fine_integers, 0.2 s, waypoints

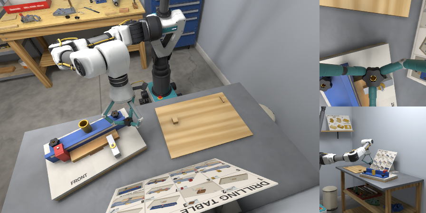R 623 -378 115, 23 -7 -97, 83 -51 23, 29, tips 0 -20 166, 18 10 167, -19 11 167. Base. Camera 963 -365 654, -57 20 -79, 36 93 -2
62314,-37834,11534,25792,14505,2529,2889,0,-1976,16625,1838,1046,16665,-1884,1062,16682,0,0,0

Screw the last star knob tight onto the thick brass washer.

64980,-43709,10491,24751,17961,862,1392,0,-1477,16317,1062,569,16332,-1134,627,16332,2,-2,-2
